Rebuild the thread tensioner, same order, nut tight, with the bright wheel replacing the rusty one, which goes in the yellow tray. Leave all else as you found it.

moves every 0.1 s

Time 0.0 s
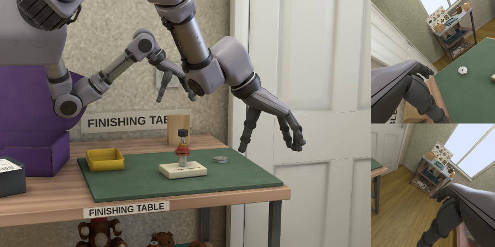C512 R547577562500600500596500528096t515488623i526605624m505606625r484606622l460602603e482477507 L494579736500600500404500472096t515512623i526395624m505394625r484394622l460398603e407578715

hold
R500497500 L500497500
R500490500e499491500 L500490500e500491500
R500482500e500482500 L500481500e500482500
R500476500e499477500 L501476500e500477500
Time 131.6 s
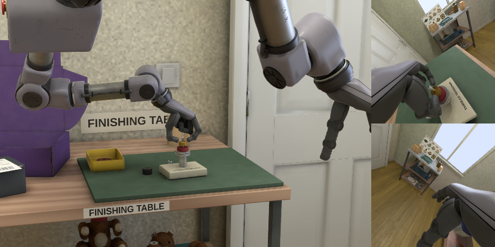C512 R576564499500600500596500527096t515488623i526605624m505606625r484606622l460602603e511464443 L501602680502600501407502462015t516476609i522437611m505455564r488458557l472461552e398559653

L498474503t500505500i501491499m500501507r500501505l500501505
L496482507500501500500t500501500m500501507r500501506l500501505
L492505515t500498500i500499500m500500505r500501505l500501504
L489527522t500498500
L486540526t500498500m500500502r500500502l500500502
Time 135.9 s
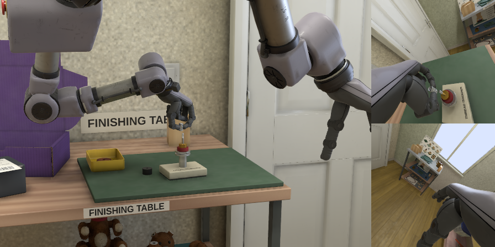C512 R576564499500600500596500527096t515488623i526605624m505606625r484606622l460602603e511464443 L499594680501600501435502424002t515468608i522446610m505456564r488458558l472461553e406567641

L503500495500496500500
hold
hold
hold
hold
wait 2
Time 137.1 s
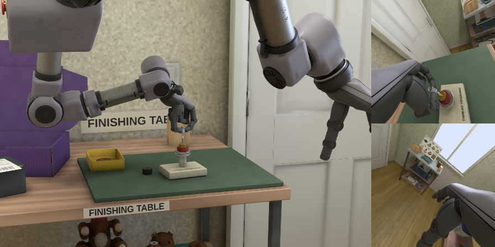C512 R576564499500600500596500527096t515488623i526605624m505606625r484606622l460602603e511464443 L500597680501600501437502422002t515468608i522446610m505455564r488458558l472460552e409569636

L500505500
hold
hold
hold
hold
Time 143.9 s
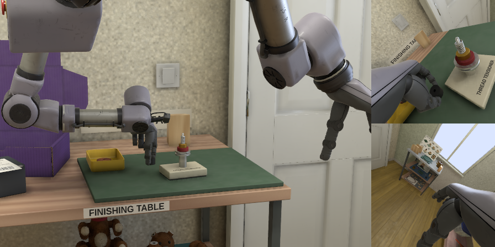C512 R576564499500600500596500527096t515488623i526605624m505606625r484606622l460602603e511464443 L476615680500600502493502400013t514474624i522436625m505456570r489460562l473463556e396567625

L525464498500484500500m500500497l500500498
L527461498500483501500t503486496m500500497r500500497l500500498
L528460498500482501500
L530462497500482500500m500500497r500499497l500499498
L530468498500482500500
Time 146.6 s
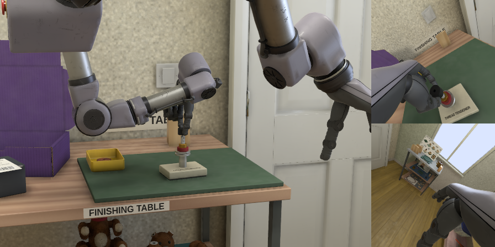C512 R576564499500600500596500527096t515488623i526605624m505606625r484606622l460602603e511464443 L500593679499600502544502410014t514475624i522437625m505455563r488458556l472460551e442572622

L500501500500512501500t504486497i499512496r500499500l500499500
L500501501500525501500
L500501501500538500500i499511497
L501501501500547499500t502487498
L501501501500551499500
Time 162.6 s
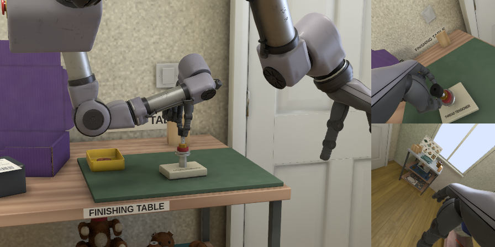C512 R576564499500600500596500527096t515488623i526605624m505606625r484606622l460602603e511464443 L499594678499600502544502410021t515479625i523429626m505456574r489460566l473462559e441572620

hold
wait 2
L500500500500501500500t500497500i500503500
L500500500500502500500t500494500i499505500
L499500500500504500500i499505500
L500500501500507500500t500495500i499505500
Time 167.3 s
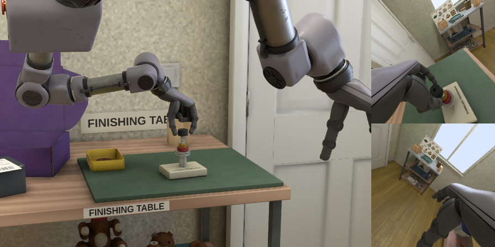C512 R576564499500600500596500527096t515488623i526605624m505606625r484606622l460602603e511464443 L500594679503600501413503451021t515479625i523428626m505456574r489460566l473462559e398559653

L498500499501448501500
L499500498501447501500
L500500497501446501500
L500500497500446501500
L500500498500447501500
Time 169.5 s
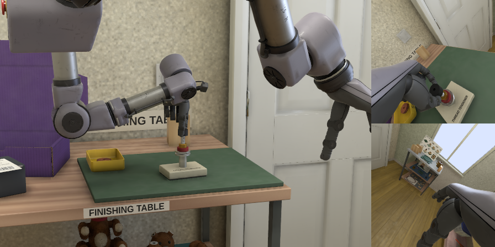C512 R576564499500600500596500527096t515488623i526605624m505606625r484606622l460602603e511464443 L500594679500600502487502401013t515473624i522434625m505456571r489460563l473462557e426573622

L500499502500553499500m500500497r500500497l500500498
L500500502500553499500t501489497m500500497l500500498
L501499502500554499500m500500497r500500497l500500498
L501499501499553500500
L501500501499553500500m500500497r500499497l500499498
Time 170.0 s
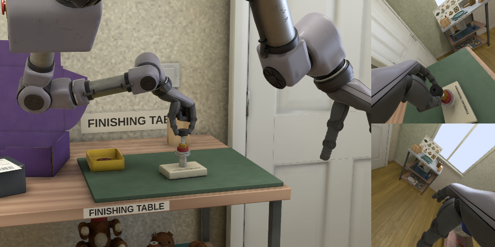C512 R576564499500600500596500527096t515488623i526605624m505606625r484606622l460602603e511464443 L500594679502600502415503447013t515473624i522434625m505456567r489460560l473462554e397558654

L501500500499553500500
L501500500499553500500i499509497m500500497r500499498l500499498
L501500501499551500500
L501500501499550500500
L502500500499550500500t502489498i499510497m500499499r500498499l500499499
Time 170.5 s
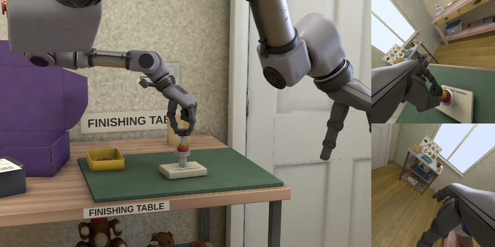C512 R576564499500600500596500527096t515488623i526605624m505606625r484606622l460602603e511464443 L501594679502600501411501546013t515473624i522434625m505456564r488459557l473461552e400533682

L502499499498553500500
L501499498498553500500
L501499498499553501500
L501499498499537501500
L501499498499516501500
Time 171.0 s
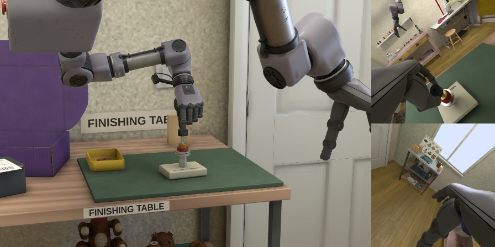C512 R576564499500600500596500527096t515488623i526605624m505606625r484606622l460602603e511464443 L501594678502600497478503598014t515474625i522435625m505455563r488457556l472460551e424548676

hold
hold
L501500500500499501500t502490498i500507498
L501500500500497500500t501496499i500503499
L500499500500495500500t500501500i500499500
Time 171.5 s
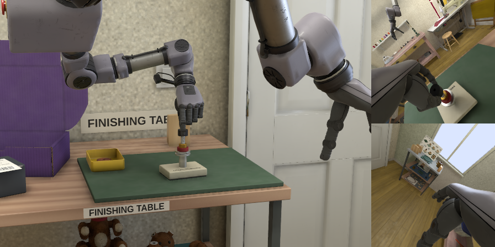C512 R576564499500600500596500527096t515488623i526605624m505606625r484606622l460602603e511464443 L501594678501600497480503598014t515474625i522434625m505455563r488457556l472460551e425548675

L500499500500491500500
L500500500500481500500t500501500
L499500501500470500500i500499500
L498501502500460500500t500502500i500498500
L499501502500451500500t500503500i500496500
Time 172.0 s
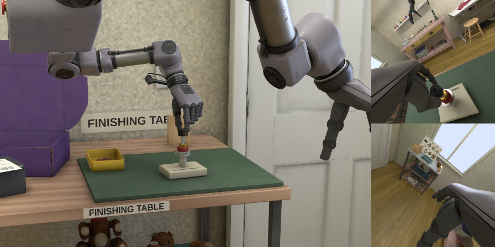C512 R576564499500600500596500527096t515488623i526605624m505606625r484606622l460602603e511464443 L501594679501600499441502581017t514476625i522432625m505455563r488457556l472460551e411541680

L499500501500449500500t500503500
L499499500500450499500
L499499499500451498500m500501505r500502504l500501503
L499500498500450498500m500502507r500503506l501502505
L499500499501449499500m500502508r500502508l501502506
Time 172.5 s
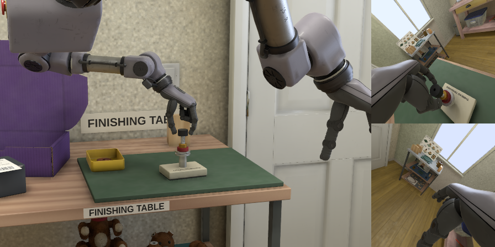C512 R576564499500600500596500527096t515488623i526605624m505606625r484606622l460602603e511464443 L500594679502600499401502512021t514479625i523429625m505456566r488458558l472461553e394539675

L499500500501447500500m500500506l500501505
L499500500501446500500r500500504
L499500500501447500500m500499502l500500502
L498500499501447501500
L498500498501446501500m500500501r500500501
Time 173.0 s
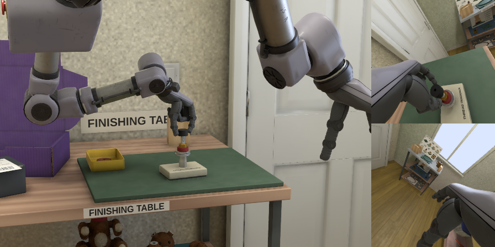C512 R576564499500600500596500527096t515488623i526605624m505606625r484606622l460602603e511464443 L500594679502600501441502420021t514479625i523429625m505456573r489460565l473462559e409569635

L499501497501447501500
L500501497500446501500
L501500498500446501500
L501499498500448502500
L500499498501465502500
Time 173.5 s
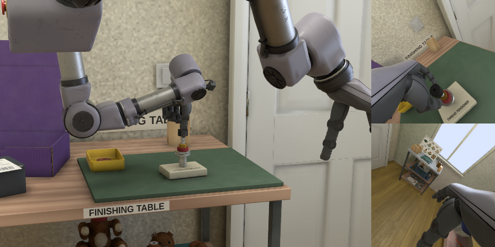C512 R576564499500600500596500527096t515488623i526605624m505606625r484606622l460602603e511464443 L499594678501600502523502403021t514479625i523429625m505456574r489460566l473462559e437573620

L500499499501484501500
L499501499500496501500
L500500500
hold
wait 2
L500500500500501500500t501496500i500501501
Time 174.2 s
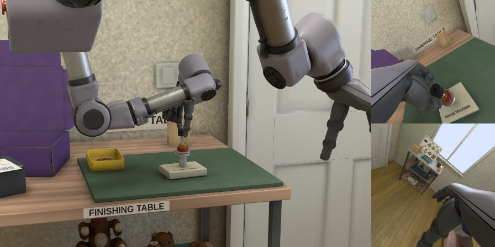C512 R576564499500600500596500527096t515488623i526605624m505606625r484606622l460602603e511464443 L499594678499600502544503410021t514479625i523429625m505456574r489460566l473462559e441572620

L500500500500502500500t501494500i500504501
L500500500500504500500
L500500500500508500500t500495500i499507500
L500500500500516500500t500500499i499508500
L500500501500525500500t500496499i500506498
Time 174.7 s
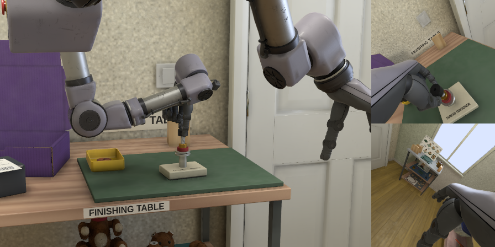C512 R576564499500600500596500527096t515488623i526605624m505606625r484606622l460602603e511464443 L499594678499600503531503405015t515474625i522433627m505456574r489460566l473462559e438573620

L500501501500538500500t500492498i499510497m500500498r500500498l500500498
L500501501500548500500t501486497i499512495m500500497r500500497
L500500501500552499500m500500497l500500497
L500500501500554499500t502488497m500500497r500500497
L501500501500554500500m500500497r500500497l500500498
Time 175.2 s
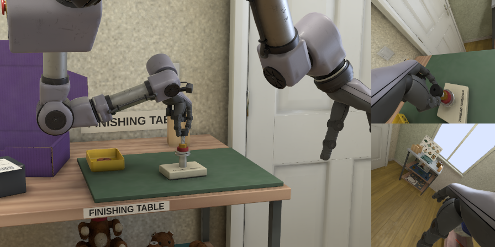C512 R576564499500600500596500527096t515488623i526605624m505606625r484606622l460602603e511464443 L500594679501600503451503413013t514473624i522434626m505456571r489460563l473462556e414571630

L501500501499554500500m500500497l500500498
L501500501499553499500m500500497r500500497l500500498
L501499501499554499500
L502500499499553500500m500500497r500499497l500499498
L502500500499552500500
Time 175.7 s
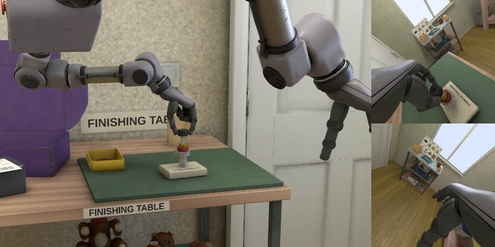C512 R576564499500600501596500527096t515488623i526605624m505606625r484606622l460602603e511464443 L500594679502600502400502493013t514474624i522434625m505456566r489460559l473462554e394545670

L501500500498551500500m500500497r500499498l500499498
L501500501498549500500
L501500500499550500500
L501499499499553500500t503488498i499512497m500499499r500499499l500499499
L501499498499554500500
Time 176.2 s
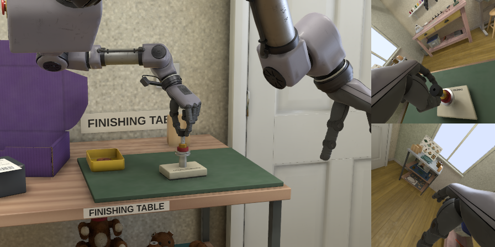C512 R576564499500600500596500527096t515488623i526605624m505606625r484606622l460602603e511464443 L501594679502600500427502568013t514473624i522434625m505456563r488459557l473461552e408539681

L501499498499554500500
L501499498499537501500
L501500498499515501500
hold
hold
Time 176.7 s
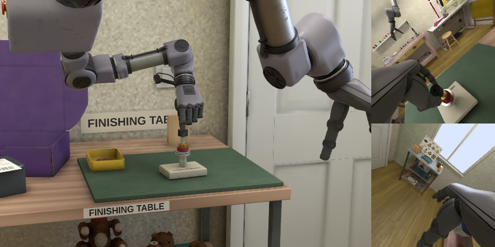C512 R576564499500600500596500527096t515488623i526605624m505606625r484606622l460602603e511464443 L501594678502600498481503598014t515474625i522435626m505455563r488458556l472460551e425549675

L500500500500499501500t501489497i499509497
L500500500500498501500t501496499i500504499
L500500500500495500500t500501500i500499500
L500500500500490500500
L499500500500481500500i500499500
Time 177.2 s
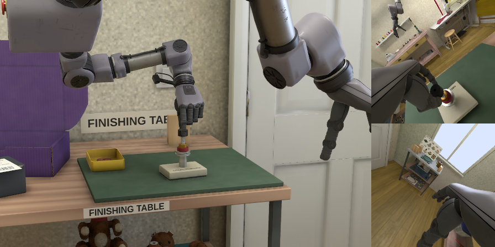C512 R576564499500600500596500527096t515488623i526605624m505606625r484606622l460602603e511464443 L501594678501600498474502596017t515476625i522433626m505455563r488458556l472460551e423548676

L499500501500471500500t500501500i500499500
L498501502500460500500t500502500i500498500
L499501502500452500500t500504500i500496500m500501502r500501502l500501502
L498500501500448499500t500503500m500501506r500501505l500501504
L499499500500449499500t500501500i500497500m500502507r500501505l501502505
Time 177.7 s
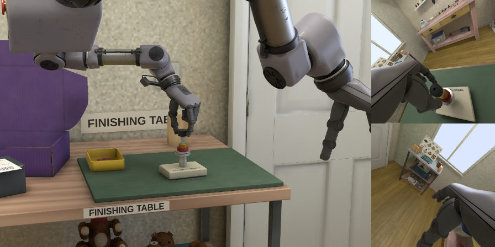C512 R576564499500600500596500527096t515488623i526605624m505606625r484606622l460602603e511464443 L501595679501600499415501552021t515479625i523430626m505456565r488459558l473461553e402535682

L499499499500451498500i500499500m500501507r500501506l500501505
L500500498500451498500m500500506r500501505l500501504
L499500499501450499500m500499504r500501504l500500503
L499500500501448500500
L499500500501446500500r500500501
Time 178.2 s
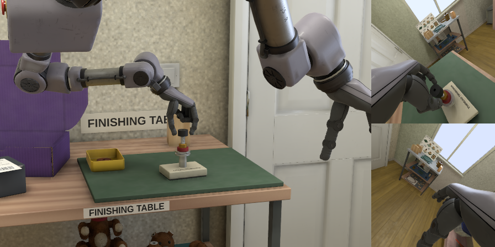C512 R576564499500600500596500527096t515488623i526605624m505606625r484606622l460602603e511464443 L500594679502600500407502465021t515479625i523428626m505457574r489460565l473462559e395554660

L499500499501447500500
L499500499501446500500
L498500498501447501500
L499500498501447502500
L500500497500447502500
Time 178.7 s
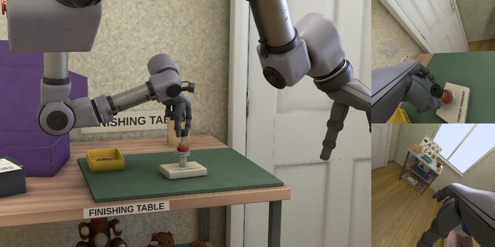C512 R576564499500600500596500527096t515488623i526605624m505606625r484606622l460602603e511464443 L499594679502600502466502406022t515479625i523428626m505456574r489460566l473462559e421573624

L501500498500447501500
L500500498501449501500
L500499498501464501500
L500499499500485501500
hold
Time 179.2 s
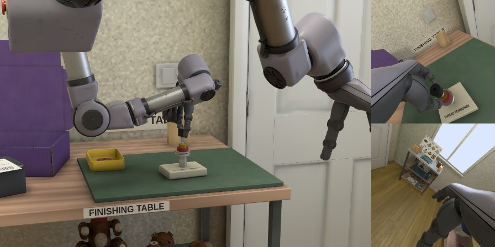C512 R576564499500600500596500527096t515488623i526605624m505606625r484606622l460602603e511464443 L499594678499600502544502410022t515479625i523428626m505456574r489460566l473462559e441572620

hold
L501500500500500501500
hold
hold
hold
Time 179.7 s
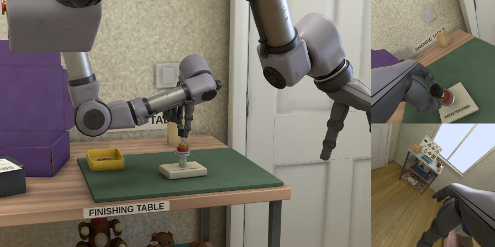C512 R576564499500600500596500527096t515488623i526605624m505606625r484606622l460602603e511464443 L500594678498600502544503410022t515479625i523428626m505456574r489460566l473462559e442572621

L499500500500501500500t500496500i500503500
L499500500500502500500t500494500i499505500
L500500500500504500500t500494500i499505500
L501500500500508500500t500494500i499506500
L500500500500516500500t500498499i500502499
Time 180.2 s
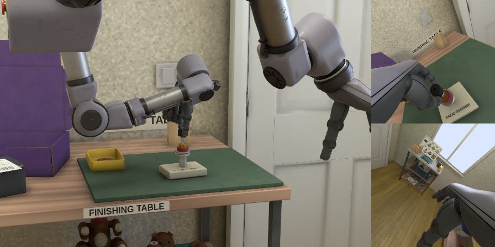C512 R576564499500600500596500527096t515488623i526605624m505606625r484606622l460602603e511464443 L500594678498600502535503407014t515474625i522433626m505456574r489460566l473462559e440573620

L499500501500525500500t501494498i500506498
L499500502500538500500t501490497i499510497m500500497r500500497l500500498
L500500502500547499500t501488497i499512497
L500500502500552499500m500500497r500500497l500500497
L500499502500553499500m500500497r500500497
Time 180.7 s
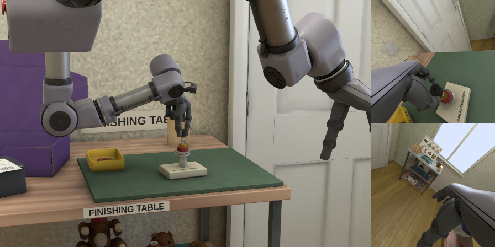C512 R576564499500600500596500527096t515488623i526605624m505606625r484606622l460602603e511464443 L500594679500600503460502408013t514473624i522434625m505456571r489460562l473462557e420573625

L501499502500554499500t502488497m500500497l500500498
L501500501500554499500m500500497r500500497l500500498
L501500501499553500500
L501500501499553500500m500500497r500499497l500499498
L502500500499553500500
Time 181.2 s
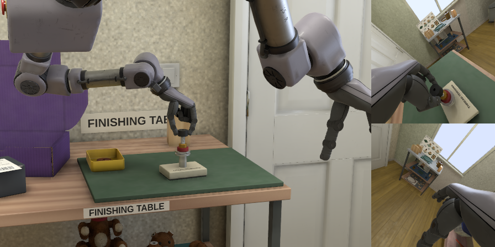C512 R576564499500600500596500527096t515488623i526605624m505606625r484606622l460602603e511464443 L500595679502600502401502483012t514473624i522434626m505456566r488459558l473462554e395552662

L501500500499554500500m500500497r500499498l500499498
L501500500498551500500
L501500501498549500500t504489498m500499498r500499499l500499498
L501500500499548500500
L501499499499552500500
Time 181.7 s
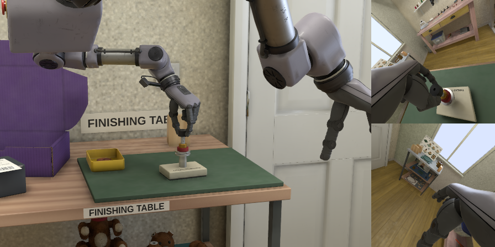C512 R576564499500600500596500527096t515488623i526605624m505606625r484606622l460602603e511464443 L501595679502600500427502568013t515473624i522434626m505455563r488458556l472460551e403535682

L501500498499554501500
L501500498499553501500
L501499498499537501500
hold
L499500499500503501500
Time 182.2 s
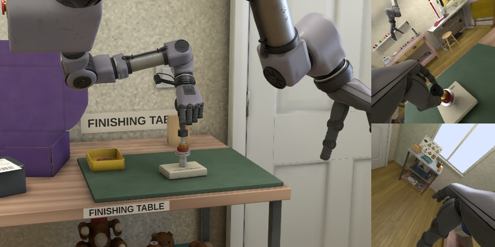C512 R576564499500600500596500527096t515488623i526605624m505606625r484606622l460602603e511464443 L501594678501600497481503598014t515474625i522434626m505455563r488458556l472460551e425549675

hold
Lt501490497i499509497r500499499l500499500
Lt501496499i500504499
L500500500500498501500t501500500i500499500r500501500l500501500
L500500500500495500500t501500500r500501501l500501500
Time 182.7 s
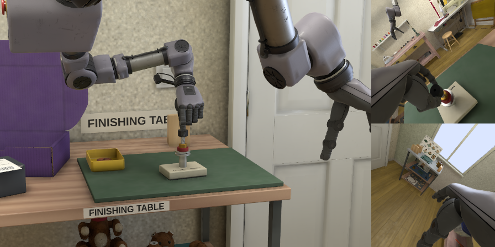C512 R576564499500600500596500527096t515488623i526605624m505606625r484606622l460602603e511464443 L501594678501600497479503598016t515475625i522434626m505455563r488458556l472460551e425549675

L500500500500491500500t501500500i500499500
L499500501500483500500t501500500i500499500
L499500501500473500500t500502500i500497500
L498500502500462500500t501505500i501495500m500501502r500501502l500500502
L499501502500453500500t500504500m500501506r500501505l500501504
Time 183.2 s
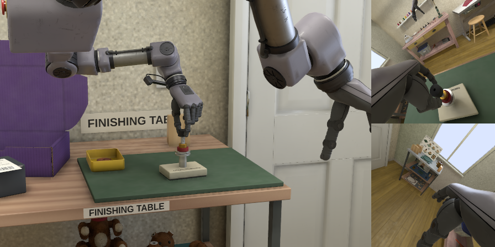C512 R576564499500600500596500527096t515488623i526605624m505606625r484606622l460602603e511464443 L501594679501600499436502577021t515479625i523430626m505456564r488459558l472461552e412541680

L499501501500450500500t500502500i500498500m500502507r500501505l501502505
L499500500500450499500m500501507r500501506l500501505
L499499499500449498500t500499500m500500505r500501505l500501504
L499499499500451498500l500500503
L499499499501450499500m500499502
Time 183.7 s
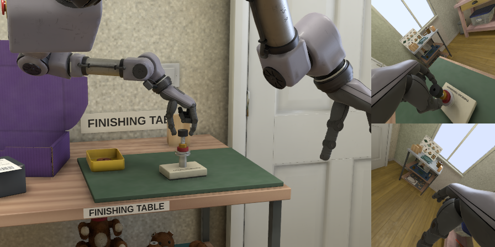C512 R576564499500600500596500527096t515488623i526605624m505606625r484606622l460602603e511464443 L500595679502600500400502497021t515479625i523429626m505457573r489460565l473463559e394539675

L499500500501448500500
L500500499501447500500
L499500499501447500500
L499500499501447500500
L498500499501446501500
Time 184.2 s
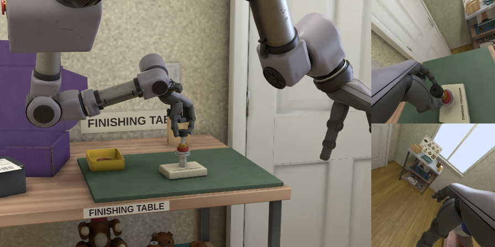C512 R576564499500600500596500527096t515488623i526605624m505606625r484606622l460602603e511464443 L500595679502600501445502416021t515479625i523429626m505456574r489460566l473462559e408569636

L499500498501448501500
L500500498501447501500
L501500497500446501500
L501499498500447502500
L500499498501460502500
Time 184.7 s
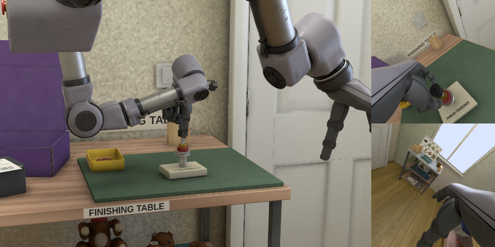C512 R576564499500600500596500527096t515488623i526605624m505606625r484606622l460602603e511464443 L499595678500600502529502404021t515479625i523429626m505456574r489460566l473462559e437573620

L500499499501481501500
hold
hold
hold
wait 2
L500500500500501500500t500497500i500502500
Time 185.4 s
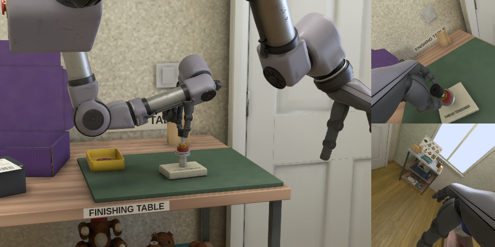C512 R576564499500600500596500527096t515488623i526605624m505606625r484606622l460602603e511464443 L499594678499600502544503410021t515479625i523429626m505456574r489460566l473462559e441572620

L500500500500502500500t500494500i500505500
L500500500500505500500t500494500
L500500500500508500500t500494500i500505500
L500500500500516500500t500498500i500501500
L500500501500524500500t500492498i499507498m500500499r500500499l500500499
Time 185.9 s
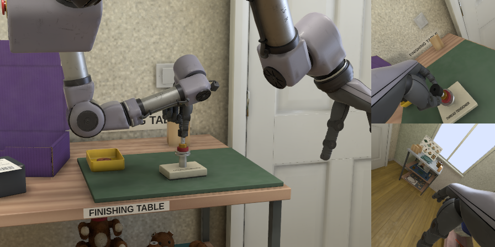C512 R576564499500600500596500527096t515488623i526605624m505606625r484606622l460602603e511464443 L499594678499600502526503404014t515474625i522432626m505456574r489460566l473462559e438573620

L499500501500533500500t501486496i499513496m500500497r500500497l500500497
L500500501500540500500t501482494i498517494
L500500502500544500500t502483495m500500497r500500497
L500500502500543499500t502483495i498517495m500500497r500500497l500500498
L500501502500544499500m500500497l500500498
